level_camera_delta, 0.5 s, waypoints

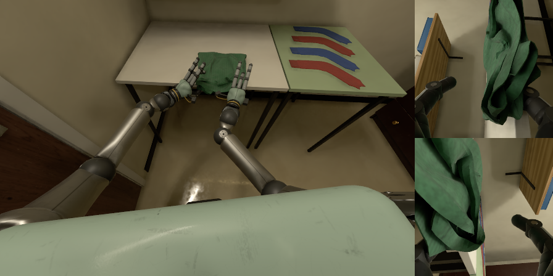R 165 465 595, 33 -2 94, 0 -100 -2, 71, tips 0 -45 145, 23 102 129, 0 43 146, -23 101 130. L -22 463 608, 78 0 63, -1 100 2, 70, tips 0 45 145, 23 -102 129, 0 -43 147, -23 -101 131. Base. Head -6 59. Camera 1257, 0 86 52, 100 0 0

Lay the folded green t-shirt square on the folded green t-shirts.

R500489505496500501499t500500500i500500501m500500500r500502499 L497488505496500501499t500500500i500500499m500500500r500497497 B500500500
